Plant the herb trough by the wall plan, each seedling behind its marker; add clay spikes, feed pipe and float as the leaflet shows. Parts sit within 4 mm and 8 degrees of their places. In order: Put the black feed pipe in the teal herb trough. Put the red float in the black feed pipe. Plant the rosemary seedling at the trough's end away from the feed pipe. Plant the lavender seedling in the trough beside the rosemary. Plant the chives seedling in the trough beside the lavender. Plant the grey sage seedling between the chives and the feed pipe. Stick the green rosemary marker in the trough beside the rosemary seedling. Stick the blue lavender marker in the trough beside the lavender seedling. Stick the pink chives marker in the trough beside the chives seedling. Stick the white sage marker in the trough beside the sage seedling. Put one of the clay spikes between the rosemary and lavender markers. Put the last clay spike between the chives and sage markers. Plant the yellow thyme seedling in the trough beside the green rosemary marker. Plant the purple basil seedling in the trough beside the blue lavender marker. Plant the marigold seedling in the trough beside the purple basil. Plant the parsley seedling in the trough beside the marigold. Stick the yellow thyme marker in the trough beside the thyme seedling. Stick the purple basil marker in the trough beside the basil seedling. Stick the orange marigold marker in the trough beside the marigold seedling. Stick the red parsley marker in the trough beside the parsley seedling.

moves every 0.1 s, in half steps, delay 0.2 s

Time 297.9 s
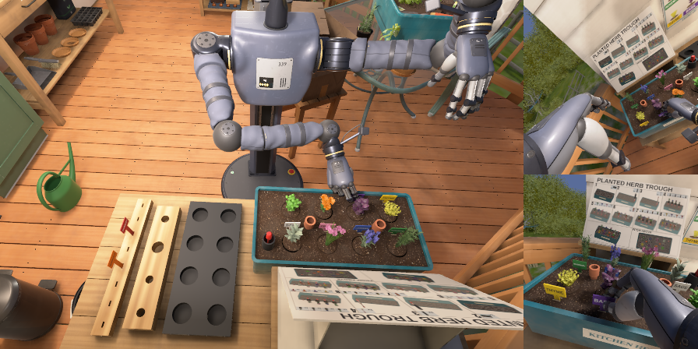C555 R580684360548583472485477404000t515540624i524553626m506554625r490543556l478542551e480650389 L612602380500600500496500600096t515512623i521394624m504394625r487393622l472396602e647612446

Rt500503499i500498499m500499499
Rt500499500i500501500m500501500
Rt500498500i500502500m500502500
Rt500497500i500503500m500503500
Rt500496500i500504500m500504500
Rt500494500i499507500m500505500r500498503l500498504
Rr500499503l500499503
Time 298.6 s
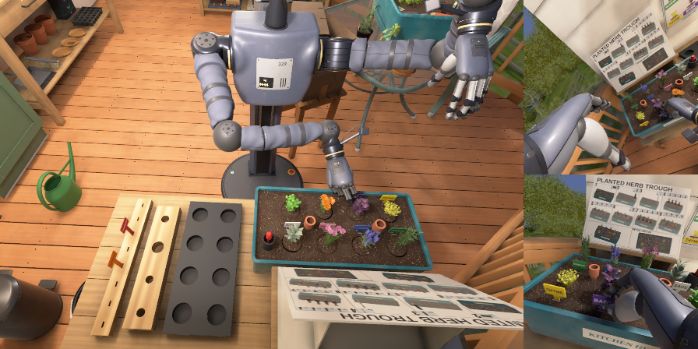C555 R580685360548583472485477404003t515538624i524555626m506556625r490543556l478542551e480650389 L612602380500600500496500600096t515512623i521394624m504394625r487393622l472396602e647612446

Ri500505500r500498507l501498506
Ri500503499r500500504l500500503
Ri500503499r500500504l500500503
R494490501r500500502l500500502
R488478503r500500502
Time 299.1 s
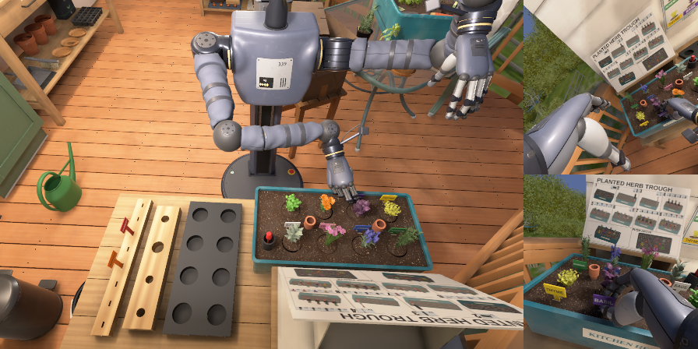C555 R580684360548583472485477404014t515532624i524561625m506561625r490541562l478540556e480650389 L612602380500600500496500600096t515512623i521394624m504394625r487393622l472396602e647612446

R484460503i500500501
R480444504i500498501r500499501l500500501
R480434502500502502500r500499501e490462490
R479432497502504502500e490456490
R463442492502508500500r500500501l501499501e475444487
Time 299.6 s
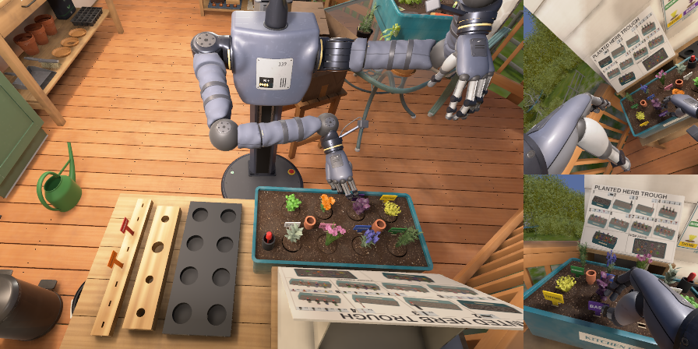C555 R577676361548583472485477404015t515532624i524563626m506561625r490541565l478540558e477647387 L612602380500600500496500600096t515512623i521394624m504394625r487393622l472396602e647612446

R444456486502512500500e458450487
R424474480502516502500e446472489
R411492477504520501500e441494493
R402504475504524501500e438504496
R400510473504526501500e434506498
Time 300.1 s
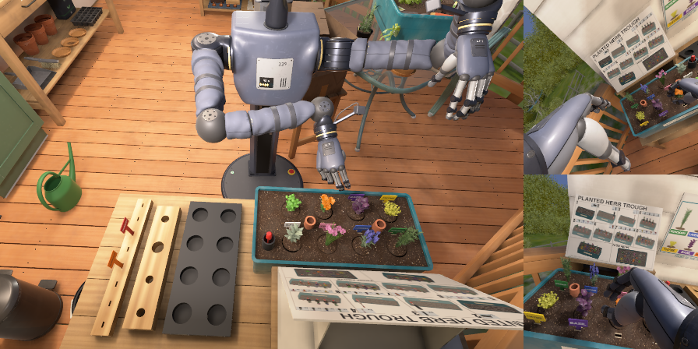C555 R564663358545584469476478405014t515532624i523561626m506561625r490540566l479539560e468635384 L612602380500600500496500600096t515512623i521394624m504394625r487393622l472396602e647612446

R400512473504528501500e437510502
R398512476504528501500e433512505
R398512476504528501500e434504507
R400512473504528501500
R400510473504526501500
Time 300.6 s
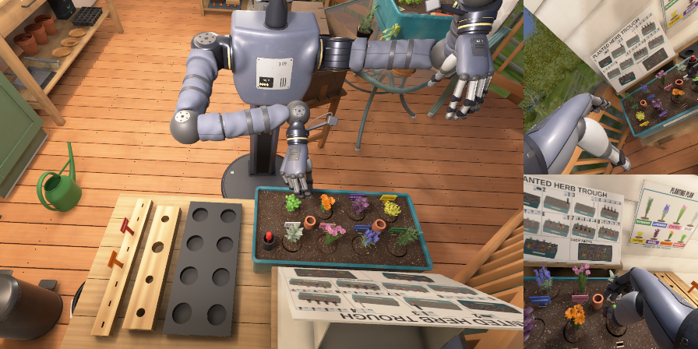C555 R536665351537585463454482413014t515532624i523561626m506561625r490540566l479539560e450637384 L612602380500600500496500600096t515512623i521394624m504394625r487393622l472396602e647612446

R400510473504526501500
R398510474504528501500e438502518
R398512474504528501500e441496519
R400512473504526501500
R400510473504526501500
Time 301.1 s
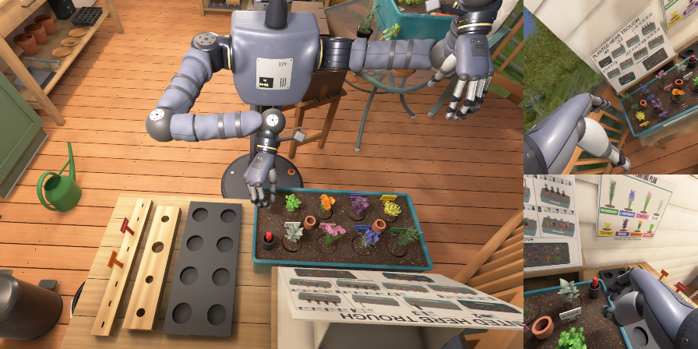C555 R508668343526587458434485427014t515532624i523561626m506561625r490540566l479539560e433639388 L612602380500600500496500600096t515512623i521394624m504394625r487393622l472396602e647612446

R400510473504528501500
R400510473504528501500e452498525
R400510473504528501500e456492524
R400510473504526501500
R399510471504526501500
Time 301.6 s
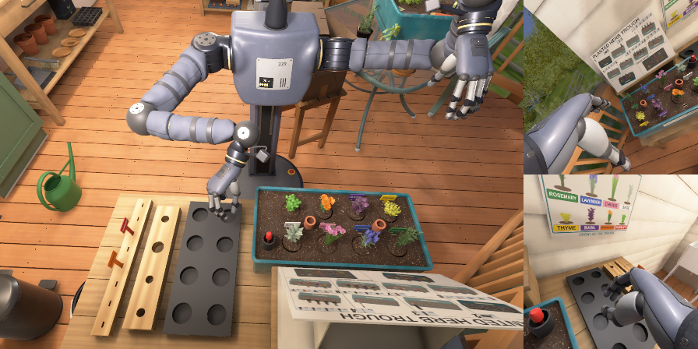C555 R480671336515589457417487446014t515532624i523561626m506561625r490540566l479539560e418640395 L612602380500600500496500600096t515512623i521394624m504394625r487393622l472396602e647612446

R397510472504528501500
R398512474504528501500e472494521
R400510473504526501500
R400510473504526501500
R400512473504528501500
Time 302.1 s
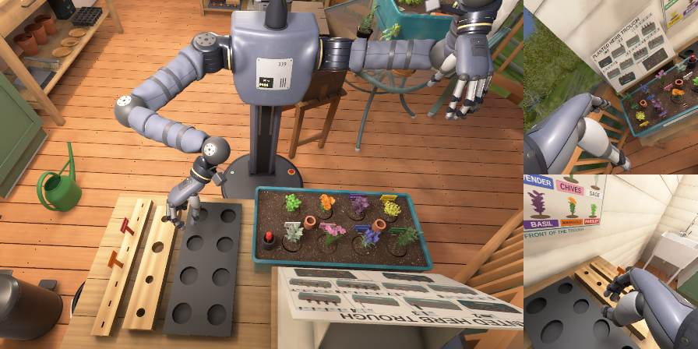C555 R451674328503591458406489468014t515532624i523561626m506561625r490540566l479539560e407639401 L612602380500600500496500600096t515512623i521394624m504394625r487393622l472396602e647612446

R399510471504528501500
R399510471504526501500e495494503
R400512473504526501500e497494503
R402512475502524502500e500500500
R411522477502518502500e500500500
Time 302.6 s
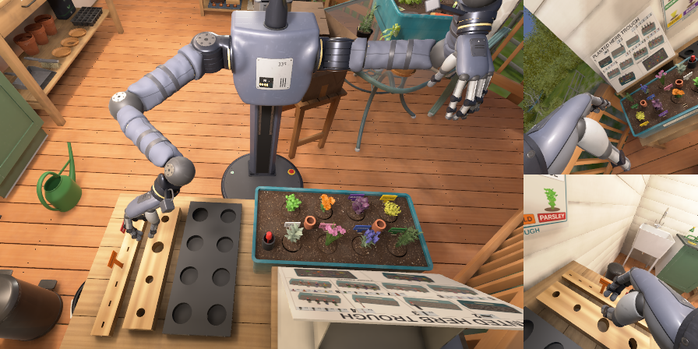C555 R423678321493593463401489492014t515532624i523561626m506561625r490540566l479539560e404639405 L612602380500600500496500600096t515512623i521394624m504394625r487393622l472396602e647612446

R424530480500512502500
R446534486500508502500
R467538491500504500500
R485530495
R494520499
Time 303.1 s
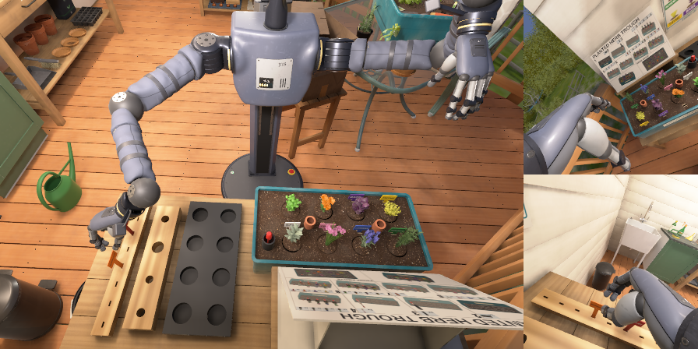C555 R401684315487594467401489507014t515532624i523561626m506561625r490540566l479539560e404640405 L612602380500600500496500600096t515512623i521394624m504394625r487393622l472396602e647612445

R500510500
hold
hold
hold
hold
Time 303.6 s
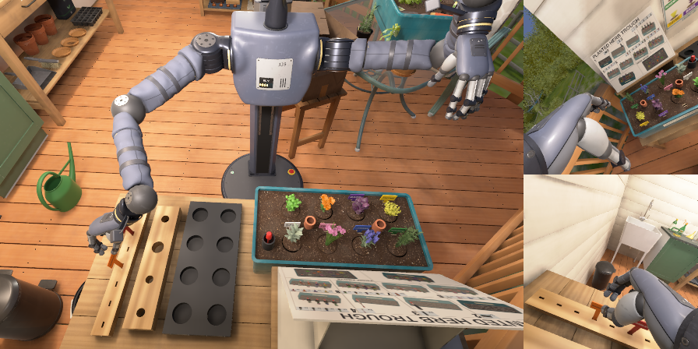C555 R398689314487593467401489508014t515532624i523561626m506561625r490540566l479539560e404642405 L612602380500600500496500600096t515512623i521394624m504394625r487393622l472396602e647612445

R498506500
R498516500
R496530501498500500500
R496540501498498500500
R498540500
R500532502
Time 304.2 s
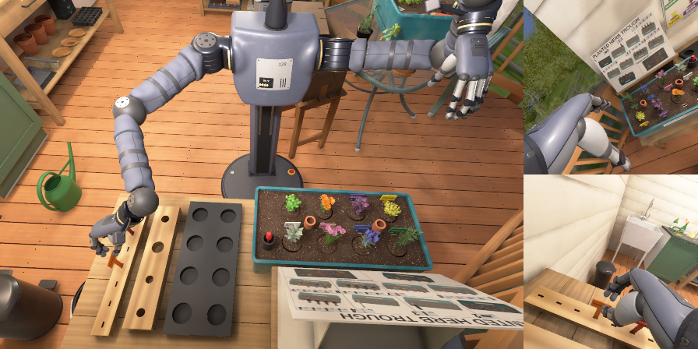C555 R398694314487593466401489507014t515532624i523561626m506561625r490540566l479539560e404644405 L612602380500600500496500600096t515512623i521394624m504394625r487393622l472396602e647612445

R502522502
R500514500
R500508500
hold
hold
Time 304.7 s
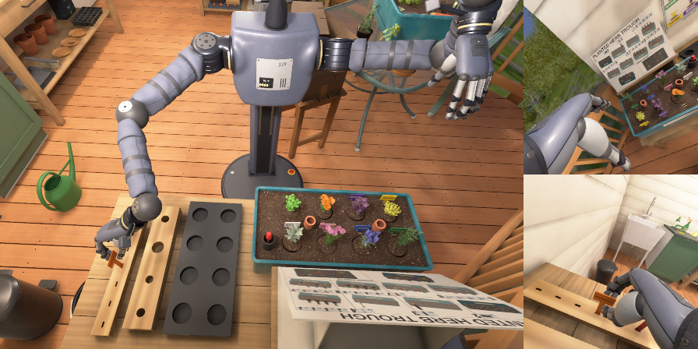C555 R398701314487593466401489507014t515532624i523561626m506561625r490540566l479539560e405647405 L612602380500600500496500600096t515512623i521394624m504394625r487393622l472396602e647612445

hold
Rt500505500i500494500m500495500
hold
Rt500505500i500493500m500495500
Rt499505500i500493499m500495500
Rt499504500m500495500
Rt500505500m500495500
